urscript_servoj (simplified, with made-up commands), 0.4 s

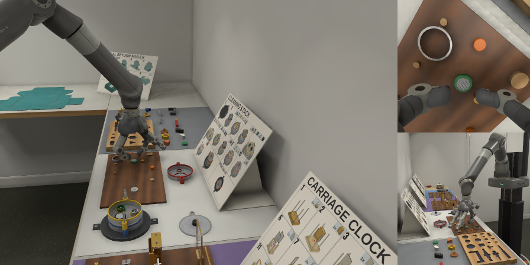R joints -36 56 -25 91 21 46 -28, 623 185 35, 0 0 -100, 98 18 0, 29, tips 0 -28 158, 30 124 157, 0 25 160, -30 125 157. Torso joints 874. Base. Camera 188 -901 613, 52 76 -38, 83 -56 2
servoj([-0.6293, 0.9824, -0.4355, 1.5966, 0.3727, 0.8091, -0.4856])
rq_move(206)
set_thumb([0.000, -0.028, 0.158])
set_index([0.030, 0.124, 0.157])
set_middle([0.000, 0.025, 0.160])
set_ring([-0.030, 0.125, 0.157])
set_torso([0.874])
set_base([0.000, 0.000, 0.0000])

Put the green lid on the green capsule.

servoj([-0.6165, 1.0146, -0.4169, 1.5870, 0.3938, 0.7760, -0.4846])
rq_move(207)
set_thumb([0.000, -0.027, 0.158])
set_index([0.030, 0.124, 0.158])
set_base([0.000, 0.000, 0.0001])
